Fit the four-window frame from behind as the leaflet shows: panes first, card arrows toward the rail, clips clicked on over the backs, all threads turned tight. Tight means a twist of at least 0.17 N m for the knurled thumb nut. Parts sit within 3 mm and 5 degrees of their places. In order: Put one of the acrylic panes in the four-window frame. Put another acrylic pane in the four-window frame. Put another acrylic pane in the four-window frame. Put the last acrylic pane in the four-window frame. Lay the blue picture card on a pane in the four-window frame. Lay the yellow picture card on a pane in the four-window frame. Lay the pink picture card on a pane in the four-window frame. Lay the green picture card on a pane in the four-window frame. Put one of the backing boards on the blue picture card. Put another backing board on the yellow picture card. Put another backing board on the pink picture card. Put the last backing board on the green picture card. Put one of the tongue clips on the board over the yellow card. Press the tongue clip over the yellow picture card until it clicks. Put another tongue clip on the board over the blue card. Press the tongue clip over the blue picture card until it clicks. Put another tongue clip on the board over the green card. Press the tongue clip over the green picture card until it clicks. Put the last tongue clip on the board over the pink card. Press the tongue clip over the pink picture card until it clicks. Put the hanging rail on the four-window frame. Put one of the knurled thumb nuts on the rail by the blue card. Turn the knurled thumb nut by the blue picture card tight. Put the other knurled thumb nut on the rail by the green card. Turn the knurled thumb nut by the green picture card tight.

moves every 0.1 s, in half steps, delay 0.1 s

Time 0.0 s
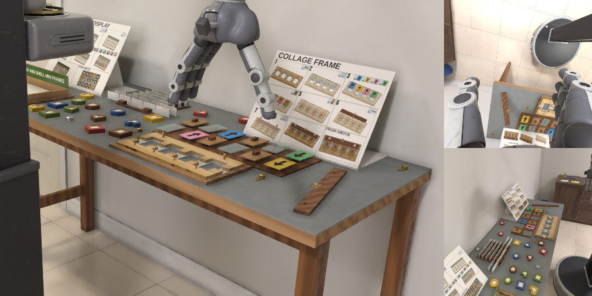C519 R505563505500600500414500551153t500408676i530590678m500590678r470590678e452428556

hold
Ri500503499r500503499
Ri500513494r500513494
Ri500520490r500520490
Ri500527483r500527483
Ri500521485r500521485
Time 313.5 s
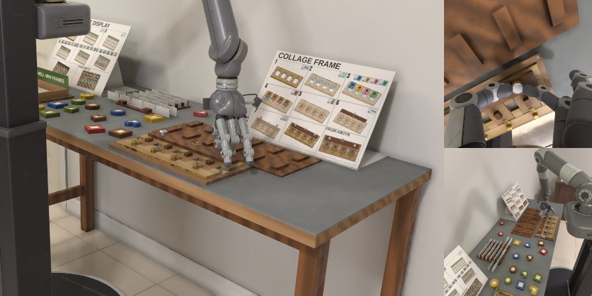C519 R510628619503599490527489404018t500478658i530607669m500519659r470608669e469476663

R494510499500526500500t500509495
Rt500510495m500485493
R494508499i500499500m500484493
Ri500499501r500499500
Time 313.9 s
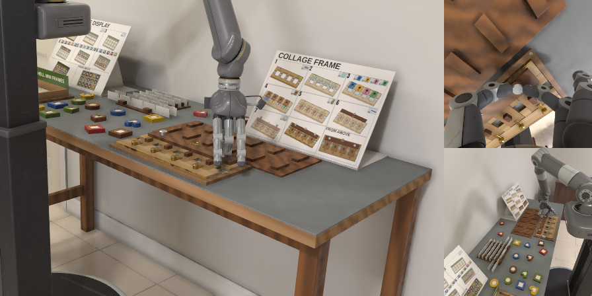C519 R510628619501599490507489401018t500478658i530612667m500519659r470611668e469479667

R494508499499504502500t500511494i500499501m500483492
R494508499499516502500
R494508499500528500500t500512493m500481491r500499501
R494508499500534500500
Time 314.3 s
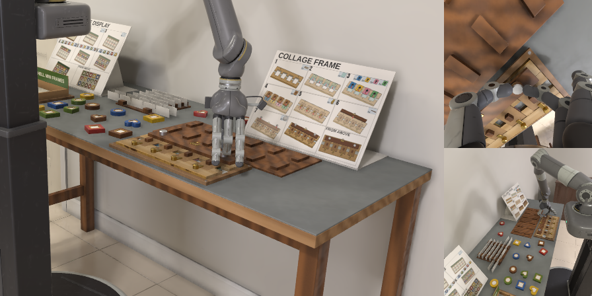C519 R510628619500599489497489401018t500478658i530610668m500519659r470610668e469481669

R493510501500534500500
R493510501500524500500t500513493m500480491r500498501
hold
hold
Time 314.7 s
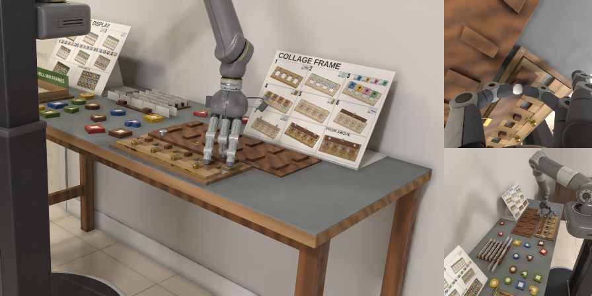C519 R510628619498599489481489402017t500478657i530610668m500518659r470608669e468483672

R493512501502506501500t500511494i500499500m500483493
R493514501502514501500t500509496m500487496r500501499
R493516501500520500500t500506497i500501499m500491498r500503498
R492518503499522502500t500504499i500503498m500495500r500505497
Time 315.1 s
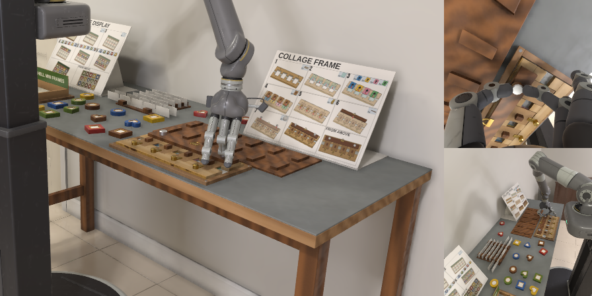C519 R510628619498599490473490404017t500478657i530609669m500518658r470608669e468484672

R492518503499522502500t500502500i500505497m500496500r500506497
R492518503502520501500i500506496r500506496
R492516503502514501500
R492514503500508500500i500503498m500495500r500503498
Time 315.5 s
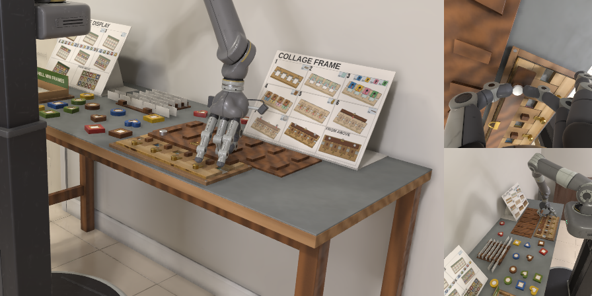C519 R510629619496599491461490409018t500478657i530615665m500519658r470615665e468486674

Rt500503499m500494500r500502499
Rt500504499
Rm500493499
Rt500505498m500492499r500501499
Rt500504499m500493499
R492508503t500501500m500498500r500501500
R492504503t500499500m500501500
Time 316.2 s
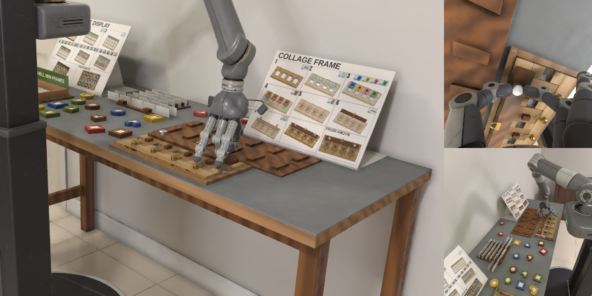C519 R510629619496599490460490409018t500478657i530617664m500519658r470618663e468487674

Rt500498500m500502500r500499501
R494502504t500496500m500503500
R496492503502494501500t500495500m500504501
R500482500503482499500t500494500i500504497m500506501r500503497
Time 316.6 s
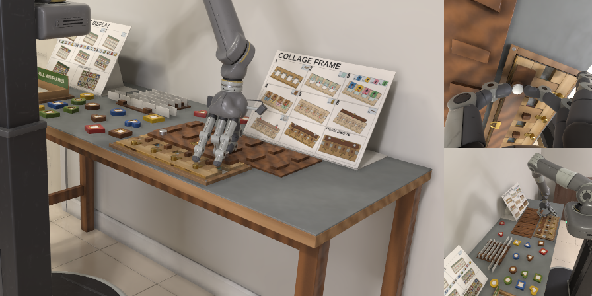C519 R509629619496599490460490409022t500475657i530617664m500521658r470618663e468486674

R501476498505460498500t500496500i500506495m500505502r500505496
R498474499507440499500i500505495
R500478500509428500500i500503497
R500484500509424500500i500505496r500505496
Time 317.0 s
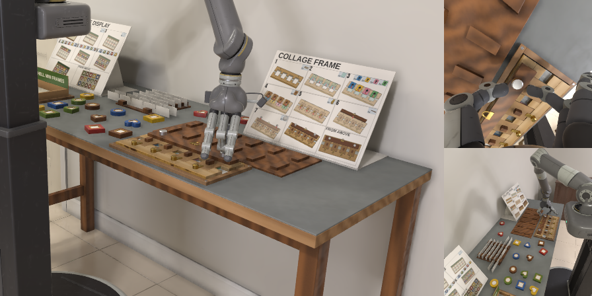C519 R509624619499600493488493401033t500471657i530621660m500526659r470620662e468477668

R500490500508434502500t500500501i500505496r500504496
R500494500508450502500i500504496
R502498501504472502500i500501499
R500500500502492501500i500502498
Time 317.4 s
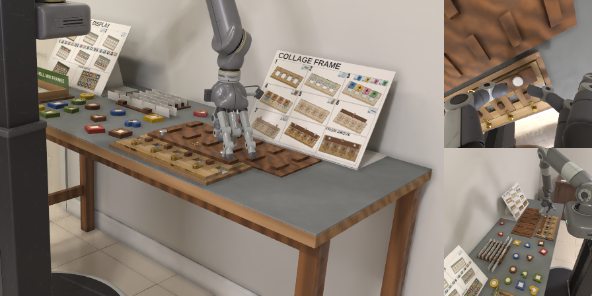C519 R509622620500600500537499407034t500470658i530624658m500527660r470624658e469470656

hold
R500500500
Rt500504506m500490504
Rt500509506
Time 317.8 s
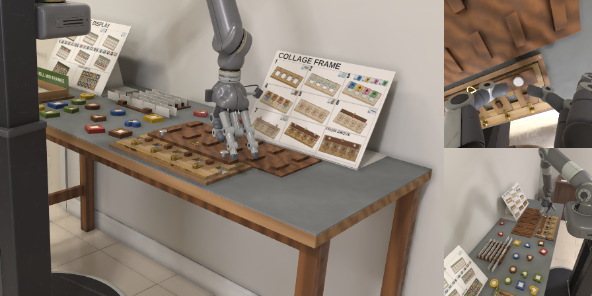C519 R509622620500600500540500408033t500470658i530623659m500527660r470625657e469470655

Rt500508505m500490503
Rt500505503m500497504
Rt500502503m500501505
Rm500503505
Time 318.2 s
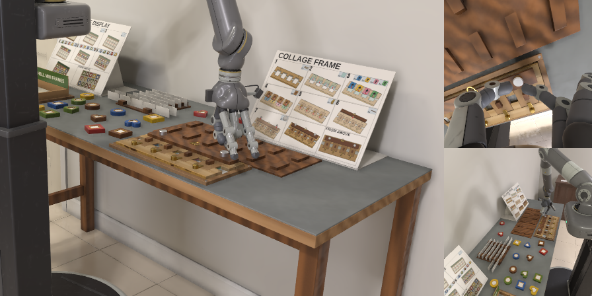C519 R509622619500600500540500408017t500478666i530623659m500518667r470625657e469470655

Rt500500502m500504505
Rt500499502m500505505
Rm500506505
Rt500498502m500506505
Rt500497503m500506505
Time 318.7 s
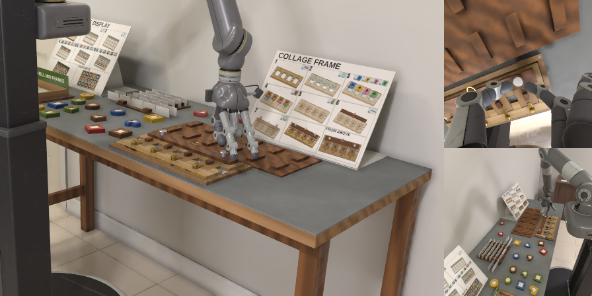C519 R509622620500600500540500408026t500477669i530623659m500525674r470625657e469470655

Rt500494505m500504503
Rt500493505
R500502500498500499500
R499506502493500496500
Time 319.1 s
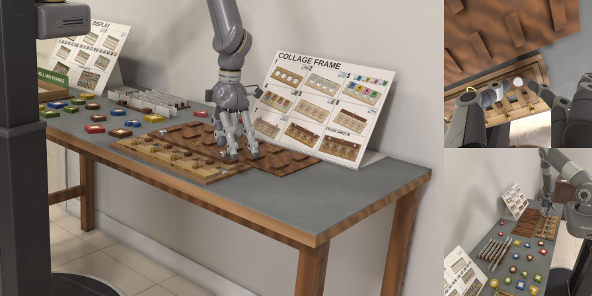C519 R509622619500600500540500408038t500469675i530623659m500530678r470625657e469470655

R496512503487500495500
R497514505485500494500
R498514504488500494500
R500510500491500495500
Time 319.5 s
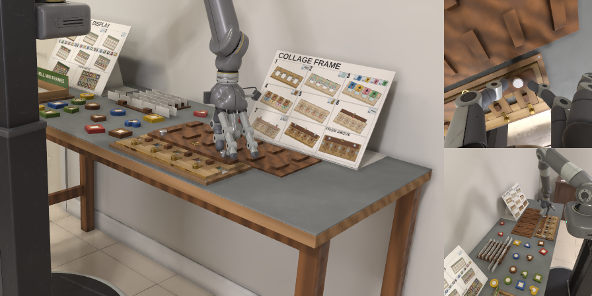C519 R509624620503600491540491409039t500468676i530623659m500530678r470625657e468471661

R501514498t500498500
hold
Rt500496501
Rt500495502
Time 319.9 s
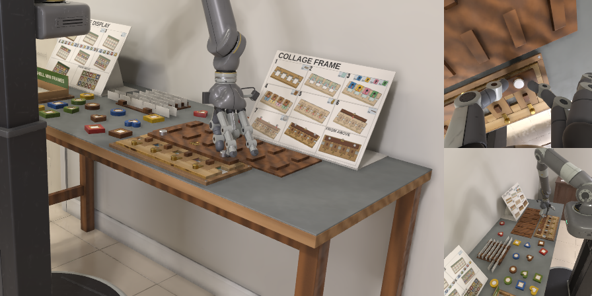C519 R509624620504599490540489409039t500468675i530623659m500530678r470625657e468472662

Rt500495503
Rt500495503m500489500
Rt500499501m500479494
Rt500524499m500479494
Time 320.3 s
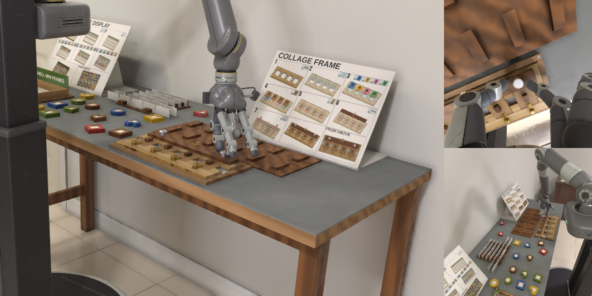C519 R509624620504599490540489409030t500467675i530623659m500521677r470625657e468472662

Rt500528495m500479491
Rm500479490
Rt500518495m500479490
hold
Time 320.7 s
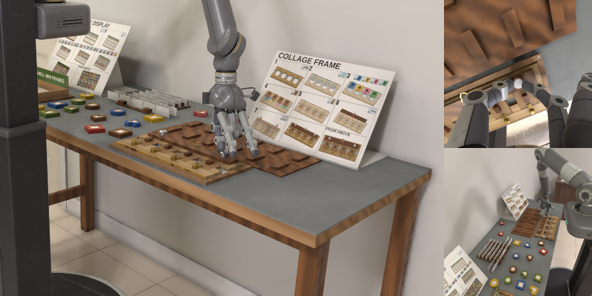C519 R509624620505599489539488409013t500480676i530623659m500516674r470625657e467472663

hold
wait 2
R501506498
R501502498
R499500497
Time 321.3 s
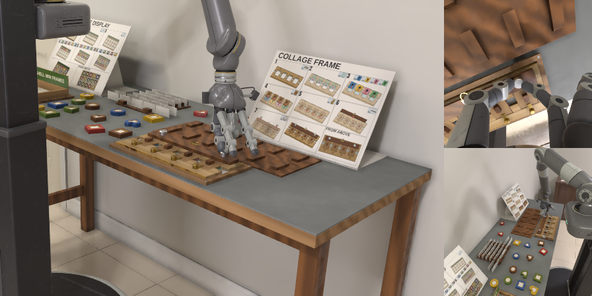C519 R509624620505599489539487409013t500481676i530623659m500517674r470625657e467472663

hold
hold
Rt500478499i500502498m500512499
Rt500480497m500510497
Rt500482496m500510497
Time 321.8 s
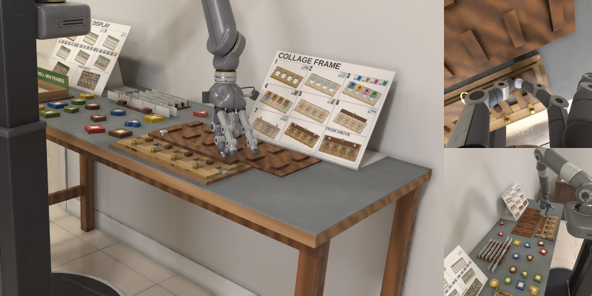C519 R509624620505599488540487409021t500475676i530623659m500520674r470625657e467471663

R500500500t500477497m500511501
Rt500493501m500506504
Rt500503502m500502504
Rt500510503m500499504
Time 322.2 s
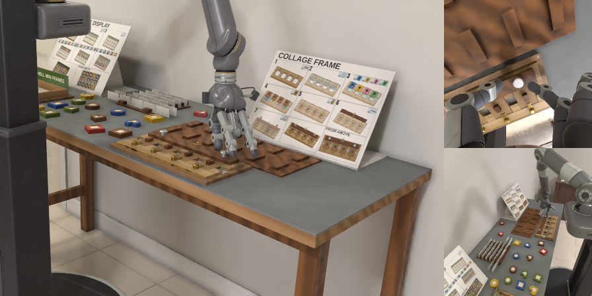C519 R509624620505599489539488409053t500456674i530622659m500532675r470625657e467471663

Rt500518503m500499502
Rt500521502
Rt500522500
Rt500514499
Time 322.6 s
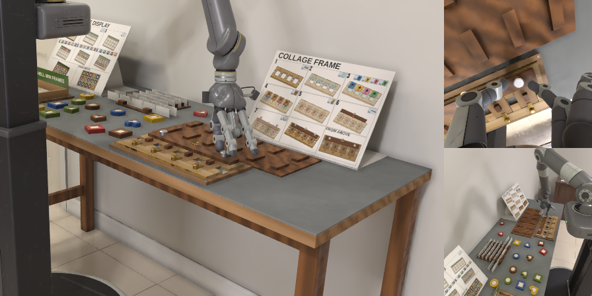C519 R509624620505599489539488409033t500475677i530622659m500531678r470625657e467471663

Rt500500499
R502502496500500500500t500486498
R502502496505500503500t500483496e506504488
R502502496513500505500t500484495e510502471
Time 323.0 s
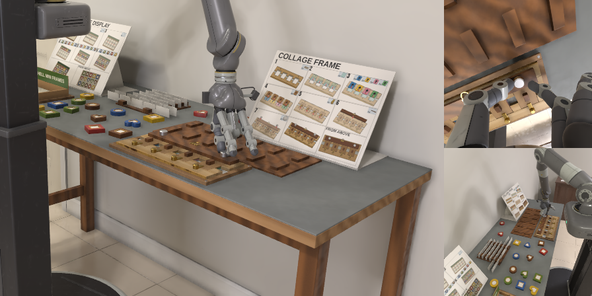C519 R509624620505599489539488409030t500478676i530622659m500531678r470625657e467472663

R502504496515500506500t500486498
R502504496512500506500t500497501
R500504500509500505500t500503503
Rt500506503
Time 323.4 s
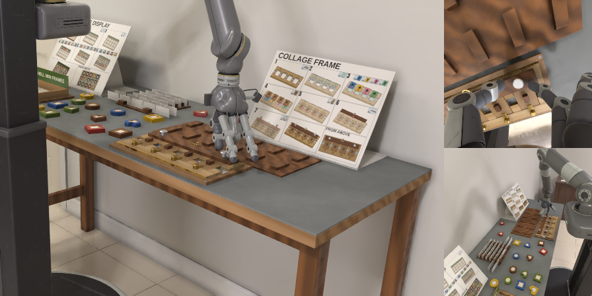C519 R509625619500600498540498408047t500461673i530622659m500531678r470625657e470473657

hold
Rm500500501
R500500500t500502500
R501502498t500503500
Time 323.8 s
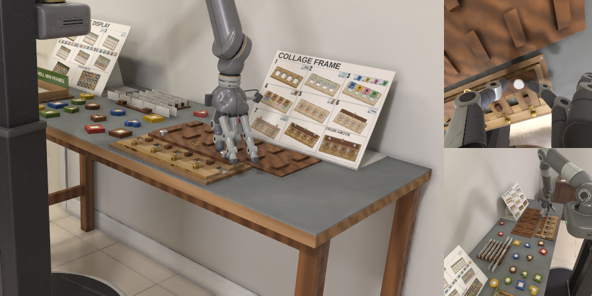C519 R509625619500600500540500408041t500467676i530622659m500530678r470625657e470473655

R500504500t500501500
hold
hold
Rt500524498m500485499
Rt500526497m500484498
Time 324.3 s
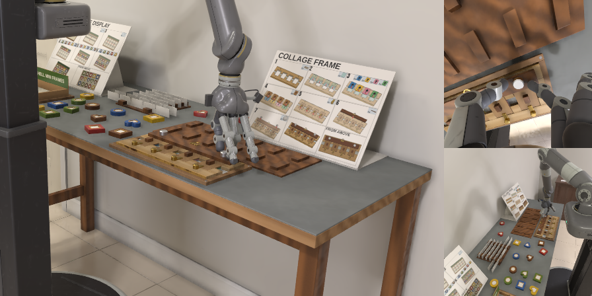C519 R509625619500600500540500408038t500468676i530622659m500530678r470625657e470473655

Rt500520498m500487499
Rt500513497m500490498
Rt500511497m500488497
hold
hold
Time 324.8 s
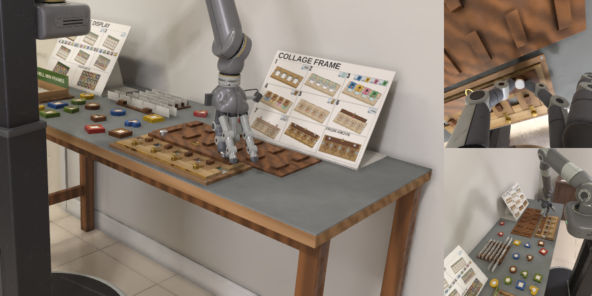C519 R509625620500600501540501408019t500482677i530622659m500524679r470625657e470472656

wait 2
R502506496498510499500
R502506496498520499500
R502506496498532499500
R502506496500540500500
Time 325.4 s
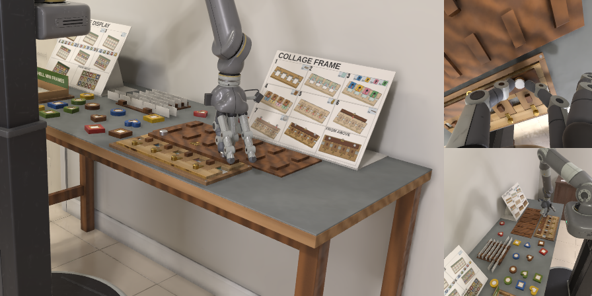C519 R509625620500600500533500406019t500482677i530622659m500524679r470625657e470473657

R503506495500536500500
R505506496498526499500
R505506496498514499500i500502498
R504506497498506499500
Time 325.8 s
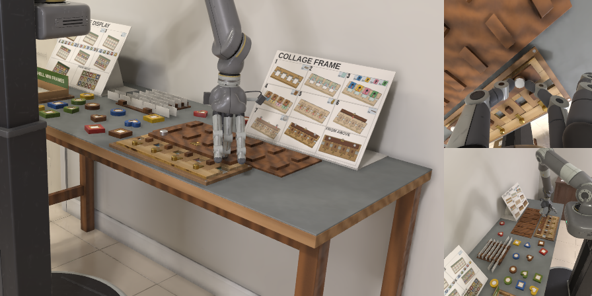C519 R509625620500600500508500400019t500482677i530622659m500524679r470625657e469475660

hold
hold
R503506495500510500500
R503506495500520500500
